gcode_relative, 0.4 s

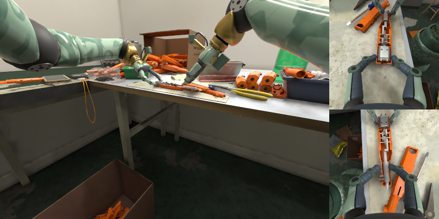R 446 177 30, 2 59 -80, 100 -4 -1, 13, tips 0 -12 96, 0 12 97. L 454 282 13, -3 -81 -58, -100 4 0, 21, tips 0 16 96, 0 -16 96. Head 32 23. Camera 119 49 96, 78 48 -39, 52 -85 0

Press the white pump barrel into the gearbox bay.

T1 G91 G1 X-8.2 Y3.0 Z-1.8 A0.0 B0.0 C0.0 S13.1
T2 G91 G1 X0.0 Y0.0 Z0.0 A0.0 B0.0 C0.0 S6.2
